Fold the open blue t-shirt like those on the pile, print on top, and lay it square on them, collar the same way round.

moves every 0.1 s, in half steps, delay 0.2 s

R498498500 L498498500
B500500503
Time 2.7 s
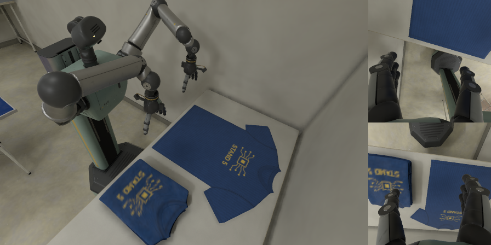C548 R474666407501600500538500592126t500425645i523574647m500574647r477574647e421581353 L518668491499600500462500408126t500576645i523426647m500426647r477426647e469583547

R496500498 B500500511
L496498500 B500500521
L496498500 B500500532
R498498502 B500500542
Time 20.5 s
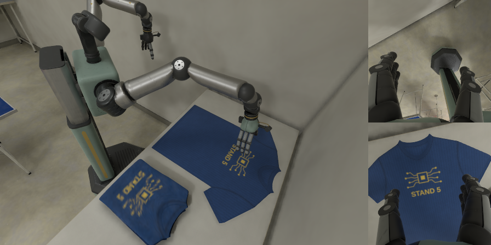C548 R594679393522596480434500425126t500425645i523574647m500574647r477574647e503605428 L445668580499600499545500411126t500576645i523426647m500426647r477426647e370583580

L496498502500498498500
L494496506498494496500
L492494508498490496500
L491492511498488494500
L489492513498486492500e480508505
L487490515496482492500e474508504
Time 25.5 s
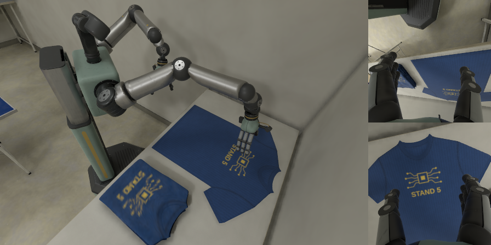C548 R594679393522596481434500425126t500425645i523574647m500574647r477574647e503605428 L476679484496596472580520556126t500576645i523426647m500426647r477426647e431595562

L503512524522484499500e499466454
L503508524520486499500e499472458
L503506522516488499500e498476464
L501504518514490499500e498482470
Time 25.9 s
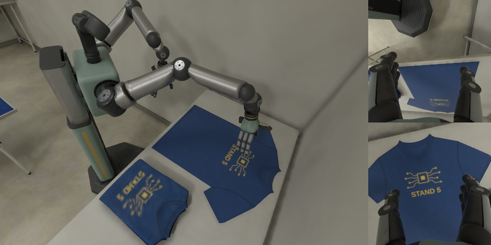C548 R594679393522596481434500425126t500425645i523574647m500574647r477574647e503605428 L477682489498599489572509569126t500576645i523426647m500426647r477426647e430587552

L501502516512492499500e499486476
L499502512508494498500e499490482
L500500508504496498500
hold
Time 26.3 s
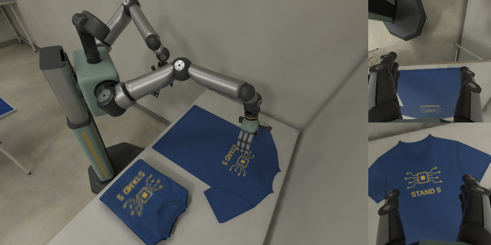C548 R594679393522596481434500425126t500425645i523574647m500574647r477574647e503605428 L478684493499600499567502574126t500576645i523426647m500426647r477426647e429584547

L498498502
hold
hold
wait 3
L494498502
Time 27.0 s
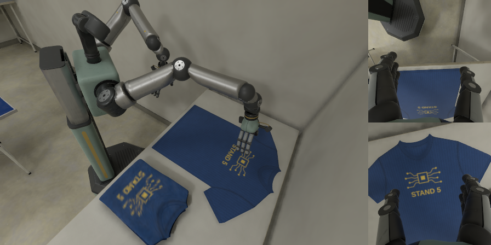C548 R594679393522596481434500425126t500425645i523574647m500574647r477574647e503605428 L479684494499600500566501575126t500576645i523426647m500426647r477426647e429584546

hold
hold
hold
B503497501
B510490505
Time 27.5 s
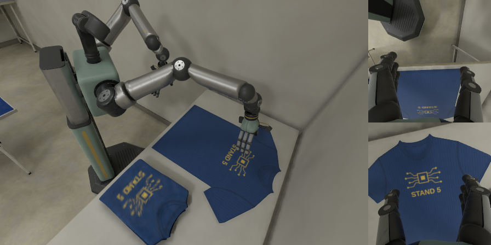C548 R594679393522596481434500425126t500425645i523574647m500574647r477574647e503605428 L478684494499600500566501575126t500576645i523426647m500426647r477426647e429583547

B520480510
B529471515
B536463518
B541459520
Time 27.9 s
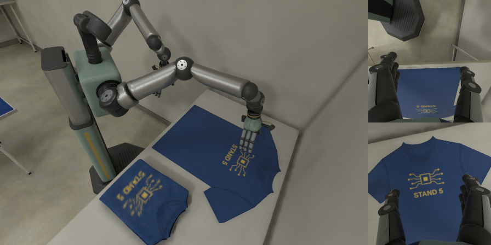C548 R602678395523595481436500423126t500425645i523574647m500574647r477574647e515606428 L484683493500600499564500577126t500576645i523426647m500426647r477426647e437584544

B543458521
B543458522
B539461520
B534466517
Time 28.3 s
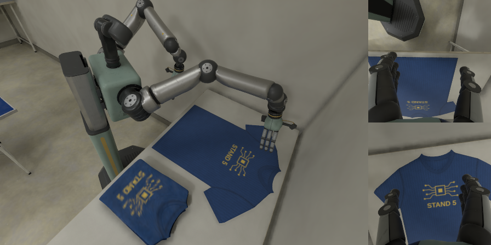C548 R632680401523596483441500419126t500425645i523574647m500574647r477574647e541605429 L508684492499600500560501580126t500576645i523426647m500426647r477426647e456584540

B526473513
B517483509
B508492504
hold
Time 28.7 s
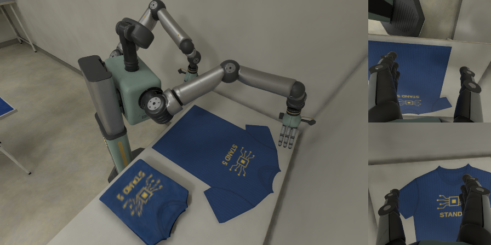C548 R653680407524596484445499417126t500425645i523574647m500574647r477574647e558605431 L524684492499600500556501583126t500576645i523426647m500426647r477426647e468583538

hold
hold
hold
hold
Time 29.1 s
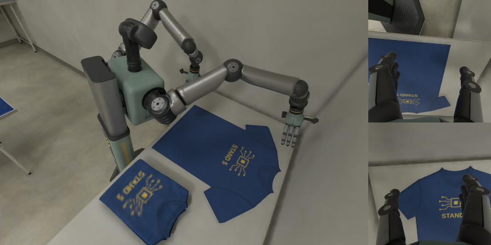C548 R653678408525596484445500416126t500425645i523574647m500574647r477574647e558605431 L524683492500600500555501583126t500576645i523426647m500426647r477426647e469583538

hold
hold
hold
hold
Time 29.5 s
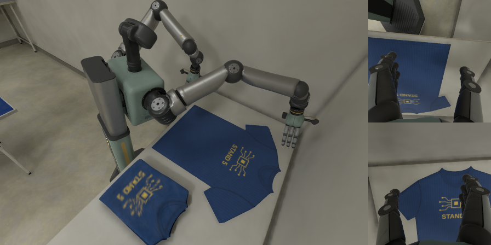C548 R654679407524596484445500417126t500425645i523574647m500574647r477574647e559605430 L525684492499600500555501583126t500576645i523426647m500426647r477426647e469583537

hold
Rr500504498
Rr500513494
Rr500518490
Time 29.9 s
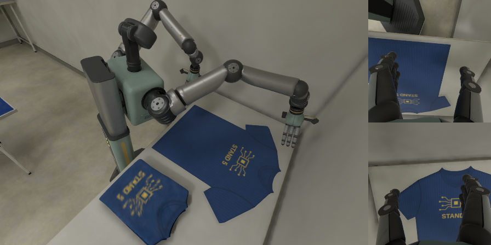C548 R653679407524596484445500416126t500425645i523574647m500574647r477574647e559605430 L525684492500600500555501583126t500576645i523426647m500426647r477426647e469583537

Rr500524485
hold
Rr500512491
hold
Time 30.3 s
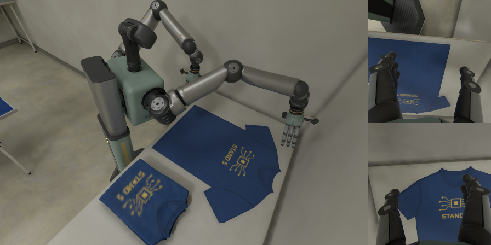C548 R653679407524596484445500416126t500425645i523574647m500574647r477594636e559605430 L525684492499600500555501583126t500576645i523426647m500426647r477426647e469583538

hold
R496502500t500501500i500499500m500499500 L498504500t500498500i500502500m500502500r500502500
R496508500t500505500i500495500m500495500 L498510500t500495500i500505500m500505500r500505500
R496518502t500508500i500492500m500492500 L498516498t500492500i500508500m500508500r500508500
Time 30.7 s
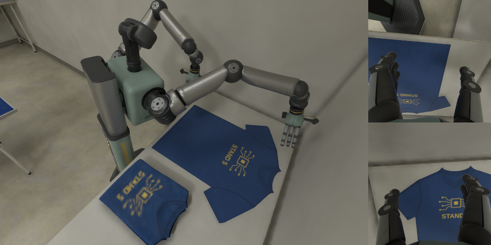C548 R653679407524596484445500416126t500424645i523574647m500574647r477602629e559605430 L525684492500600500555501583126t500576645i523426647m500426647r477426647e469584538

R498526502t500510500i500490500m500490500 L498522498t500490500i500510500m500510500r500510500
R498530502t500510500i500490500m500490500 L498528498t500490500i500510500m500510500r500510500
R496532500t500509500i500489500m500489500 L498532498t500491500i500511500m500511500r500511500
R496534500t500508500i500489500m500489500 L498532496t500493500i500511500m500511500r500511500
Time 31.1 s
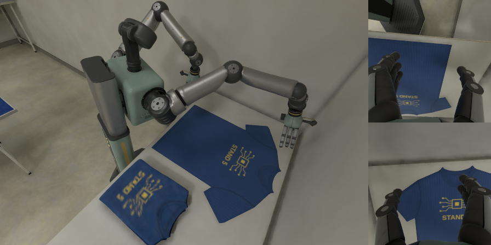C548 R653683407524596484445500416116t500432645i523566647m500566647r477602629e559607431 L525687491499600500555501583116t500568645i523434647m500434647r477434647e471585538

R496536502t500506500i500489500m500489500 L498532496t500494500i500511500m500511500r500511500
R496536502t500506500i500489500m500489500 L500534496t500494500i500511500m500511500r500511500
R496536502t500507499i500489499m500489499 L500532498t500493500i500511500m500511500r500511500
R498534502t500508499i500489499m500489499 L498532498t500492499i500511500m500511500r500511500
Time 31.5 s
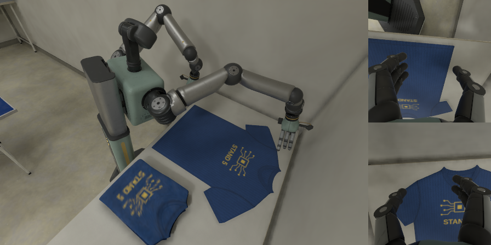C548 R653692408524596484445500417094t500441646i523553647m500553647r477602629e560611434 L525695490499600500555501583095t500559646i523447647m500447647r477447647e475589538

R498534502t500508499i500496500m500496500 L498532498t500491499i500505500m500505500r500505500
R496534500t500509499i500495500m500495500 L498534496t500490500i500505500m500505500r500505500e518516493
R496536500t500509500 L500532496t500490500i500503500m500503500r500503500
R496534502500498498500t500506500i500499500m500499500 L500532496t500499500i500501500m500501500r500501500
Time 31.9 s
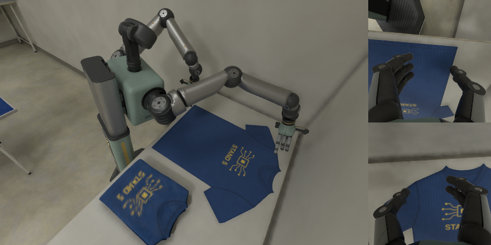C548 R653701408524596484445500417074t500449645i523542646m500541646r477602629e562617435 L526703490499600500555501583074t500550645i523459647m500459647r477459647e480594537

R496536502t500506500i500493499m500493499r500498502 L498532498t500493499i500505499m500505499r500505499
R496536502t500501500i500499500m500499500r500501500 L498534498t500500499i500501500m500501500r500501500
R498534502t500503500 L498534496500500498500t500496500
R498534500t500506500i500497500m500497500r500500499 L500532496t500495500i500502500m500502500r500502500
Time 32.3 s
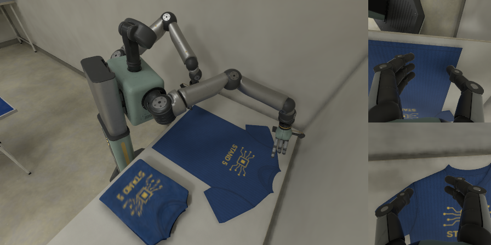C548 R653708408525596484445500416065t500456645i523539646m500539646r477602629e562620437 L526710489499600500555501583066t500545645i523461647m500461647r477461647e483597537

R498534500t500517498i500489499m500489499r500497503 L500530496t500484498i500508499m500508499r500508499
R496532502t500502500i500501500m500501500r500501499 L498530498t500498500i500499500m500499500r500499500
R496526502r500504496 L498526498i500498500m500498500r500498500
R496520502i500507501m500507501r500503497 L498518500t500505501
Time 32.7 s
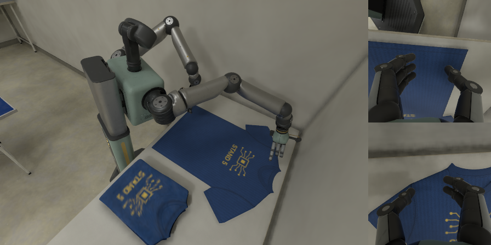C548 R653718408525596484445500416049t500465644i523532646m500532646r477599632e564626437 L527718488500600500555500583053t500536644i523466646m500466646r477466646e487603536

R498510502 L498510500i500498500m500498500r500498500
R496504500
hold
hold
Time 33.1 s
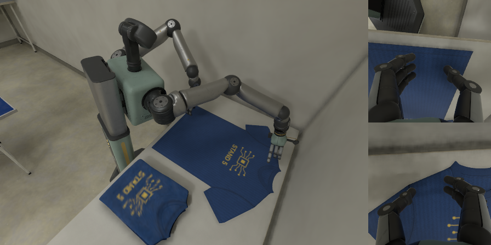C548 R653722408525596484445500416059t500461645i523538647m500538647r477603629e564629437 L527722488500600500555500583059t500539645i523463646m500463646r477463646e488605536

hold
hold
R498500502 L498502500
R498506502 L498508500
R496512500 L498512500
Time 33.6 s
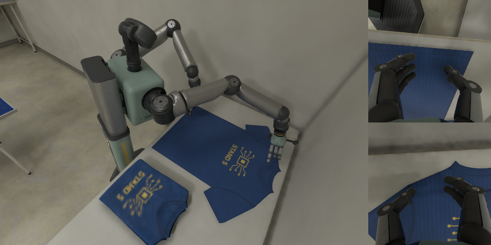C548 R653722408525596484445500416060t500461645i523538647m500538647r477603629e564629437 L527722488500600500555500583059t500539645i523462646m500462646r477462646e488605536

R496514500 L498516500
R498516500 L498518500e508510492
R498516500 L498518500
R496514500 L498514500
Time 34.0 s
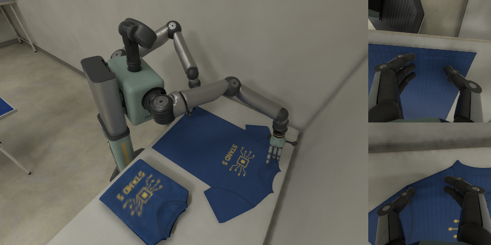C548 R653726408525596484445500416060t500461645i523538647m500538647r477603629e565631437 L527726488500600500555500583059t500539645i523462646m500462646r477462646e490607535

R496508500 L496508502
hold
L498500502
hold
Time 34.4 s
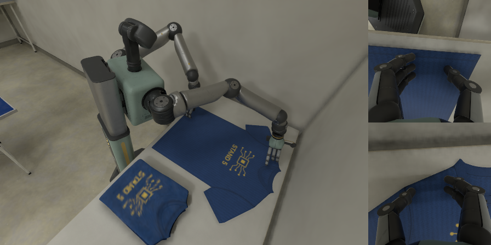C548 R653728408525596484445500416060t500461645i523538647m500538647r477603629e565633437 L527728488500600500555500583059t500539645i523462646m500462646r477462646e490609535

hold
R498498502 L498500500
R498500502 L498502500
hold
hold
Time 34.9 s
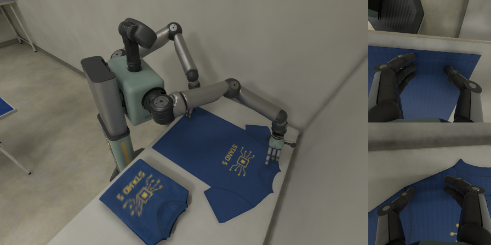C548 R653729408525596484445500416060t500461645i523538647m500538647r477603629e565633437 L527729488500600500555500583059t500539645i523462646m500462646r477462646e491609535

R496498500
hold
hold
L496500500
R496500500 L496502500
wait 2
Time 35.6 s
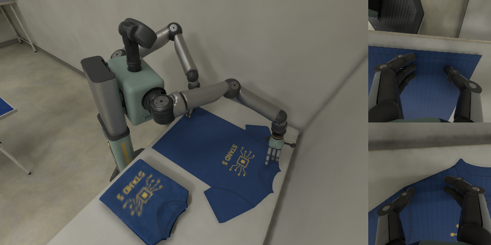C548 R653729408525596484445500416060t500461645i523538647m500538647r477603629e565633437 L527729488500600500555500583059t500539645i523462646m500462646r477462646e491609535

R498498502
hold
hold
R496498500 L498500502
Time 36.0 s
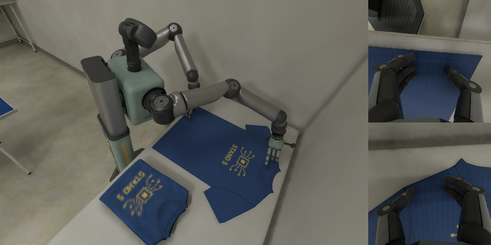C548 R653729408525596484445500416060t500461645i523538647m500538647r477603629e565633437 L527729488500600500555500583059t500539645i523462646m500462646r477462646e491610535

R496500500 L498502502
L498502500
hold
hold
R498500500 L498500500
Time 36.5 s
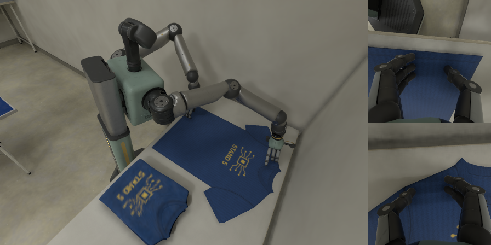C548 R653730408525596484445500416060t500461645i523538647m500538647r477603629e565634437 L527730488500600500555500583059t500539645i523462646m500462646r477462646e491610535

L498502500
R496500500
hold
hold
hold
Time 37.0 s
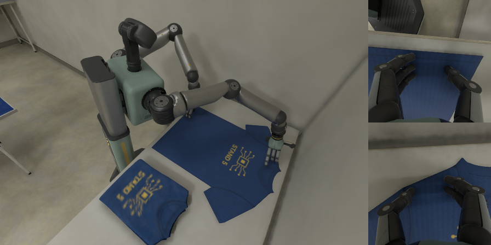C548 R653730408525596484445500416060t500461645i523538647m500538647r477603629e565634437 L527730488500600500555500583059t500539645i523462646m500462646r477462646e491610535

R498500500 Li500499501
hold
hold
L498502500m500499500r500499500
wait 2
R498502500
hold
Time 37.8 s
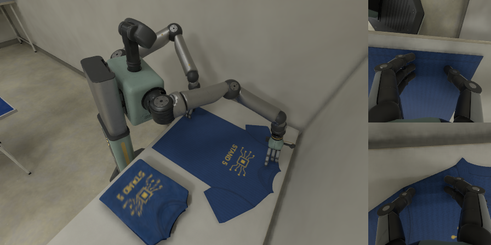C548 R653731408525596484445500416060t500461645i523538647m500538647r477603629e565634437 L527730488500600500555501583060t500539645i523462647m500462646r477462646e491610535

R496502500 Li500499500m500499501
Lr500499501
hold
Lm500499500
Rt500502500i500498500m500498500 Lt500498500i500501500m500502500r500501500
Rt500505500i500495500m500495500 Lt500495500i500505500m500505500r500505500
L498504500
Ri500495500m500495500 Lt500495500i500505500m500505500r500505500
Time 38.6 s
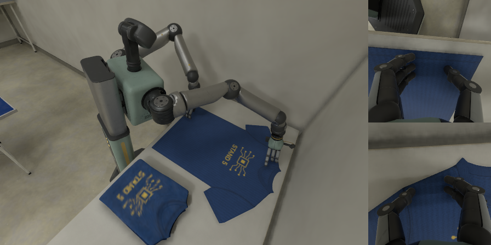C548 R653731408525595484445500416059t500461645i523537647m500537647r477603629e565634437 L527730488500600499555501583058t500538645i523463647m500463647r477463647e491610535

Rt500505500i500495500m500495500 L498504502502498498500t500495500i500505500m500505500r500506500
R498502502t500505500i500495500m500495500 Lt500495500i500505500m500505500
Rt500505500i500495500m500495500 Lt500495500i500505500m500505500r500506500
Rt500505500i500495500m500495500 L500504504t500495500i500505500m500506500r500506500
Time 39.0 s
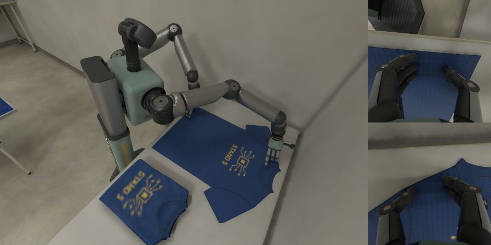C548 R653731408525595484445500416053t500464645i523531647m500535647r477603629e565634436 L526730487500600499555501584050t500534645i523466647m500466647r477467647e491610535

Rt500505500i500495500m500495500 Lt500494500i500505500r500506500
Rt500505500i500494500m500495500 Lt500494500i500505500m500506500r500506500
Rt500505500i500495500m500495500 Lt500494500i500505500m500506500r500506500
Rt500505500i500495500m500494500 Lt500494500i500505500m500506500r500506500
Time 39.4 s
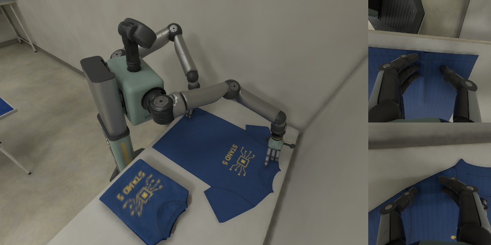C548 R653731408525595484445500416047t500467645i523525647m500532647r477603629e565634436 L527730487500600499555501584041t500528645i523469647m500470647r477471647e491610535

Rt500505500i500494500 Lt500494500i500505500m500506500r500507500
Rt500505500i500495500m500494500 Lt500494500i500505500m500506500
Rt500505500i500494500m500494500 Lt500494499i500505500m500506499r500507499
Rt500506500i500494500m500494500 Lt500494499i500505500m500506499r500507499
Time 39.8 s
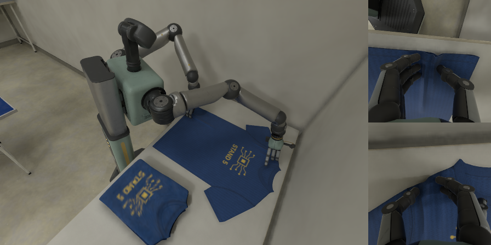C548 R653731408525595484445500416041t500470645i523519647m500529647r477603629e565634436 L527730487500600499555501584030t500522645i523474647m500475647r477475647e491610535

Ri500494500m500494500 Lt500494500i500505500m500506500r500507499
Rt500506500i500494500m500493500 Li500505500m500505500r500506500
Rt500506500i500494500 Lt500495500i500505500m500505500r500506500
Rt500506500i500494500m500493499 Lt500495500i500505500m500506500r500506500
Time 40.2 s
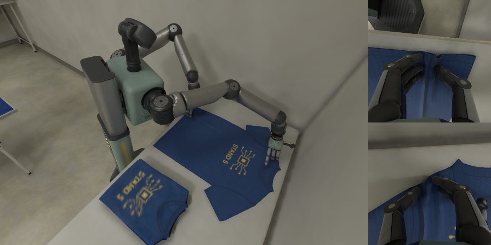C548 R653730408525595484445500416034t500474645i523513647m500526648r477603629e565634436 L527730487500600500555500584020t500517645i523478647m500480647r477481647e491610535

Rt500506500i500494500m500492499 Lt500494500i500505500m500506500r500506500
Rt500506500i500494500 Lt500495500i500505500m500506500r500506500
Rt500506499i500494499m500493499 Lt500494500i500505500m500506500r500506500
Rt500507499i500494499m500494499 Lt500494499i500505500m500506499r500507499
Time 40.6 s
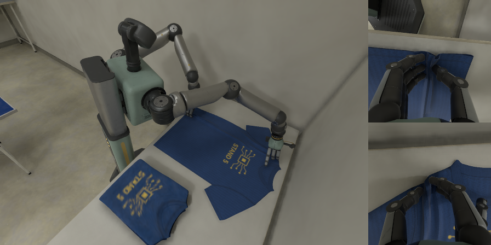C548 R653730408525595484445500416024t500479646i523506647m500520647r477603629e565634437 L527730487500600500555500584010t500512645i523483647m500484647r477486647e491610535

Rm500494500 Lt500494499i500505500m500507499r500507499
Rt500506500i500497500m500494500 Lt500494499i500505500m500507499r500507499
Rt500505500 Lt500494500i500505500r500506500
Rt500505500m500494499 Lt500499499i500505500m500501499r500506499
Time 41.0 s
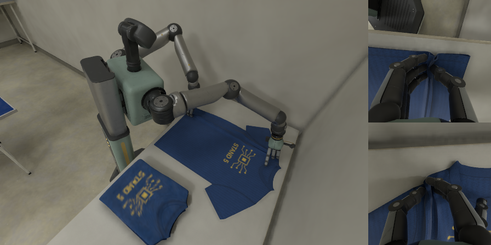C548 R653730408525595484445500416014t500484645i523501646m500515647r477603629e565634437 L527730487500600500555500584003t500508645i523488647m500487647r477491647e491610535

Rt500506500m500493499 Lt500499499i500505500r500507499
Rt500506500 Li500506500r500508499
Rt500506500m500494500 Li500506499r500504499
Rt500501499m500494500 Li500506500r500502499
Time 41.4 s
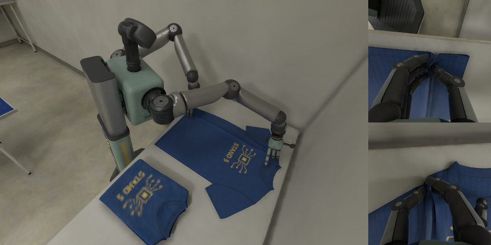C548 R653730408525595484445500416007t500487645i523500647m500511647r477603629e565634437 L527730487500600500555500584004t500509646i523491647m500487647r477494648e491610535

Rm500493499 Li500507500
Rt500508497i500496498m500494497r500499501 Lt500494497i500503498m500503499r500506498
Rt500520491i500487493m500485493r500495504 Lt500482491i500509495m500509497r500512495
Rt500531483i500479488m500478488r500494505 Lt500472482i500514491m500515493r500518491
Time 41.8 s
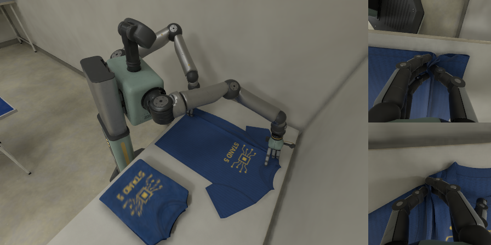C548 R653730408525595484445500416003t500487645i523500646m500509647r477603629e565634437 L527730487500600500555500584004t500509646i523496648m500488647r477495647e491610534

Rt500532480i500480487m500474486r500494505 Lt500470480i500515492m500517492r500519490
Rr500494505 Lm500518492r500516491
Ri500495497r500494505 Lr500513493
Rt500528481i500500501r500493505 Li500507497
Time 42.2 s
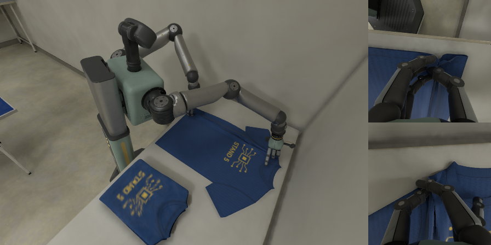C548 R653731408525595484445500416001t500493644i523481635m500511647r477597634e565634437 L527730488500600500555500584001t500505644i523504642m500486646r477502645e491610534

Ri500502502r500493504
Ri500501501r500493504 Li500505497
Rr500493504
Rr500493504
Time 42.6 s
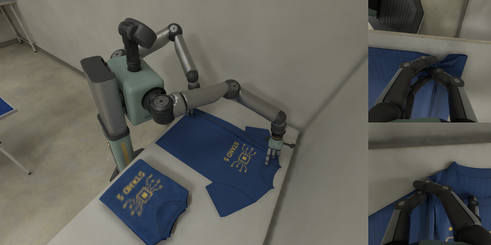C548 R653731408525595484445500416001t500493644i523479635m500512647r477588640e565634437 L527730488501600500555500584000t500504644i523506642m500486646r477503644e491610534

Rr500493504
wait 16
R496500498 L494500500
R494496496 L494496498
R492490492 L492492496
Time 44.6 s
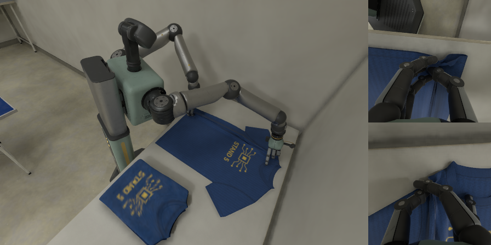C548 R653731408525596483445500416001t500493644i523479635m500512647r477584642e565634437 L527730488501600500555500584000t500504643i523506641m500486646r477503644e491610534

R491484489 L490488493
R489478489r500498501 L490484493t500474482
R489474489 L488480493
R489474487e498482496 L489480491
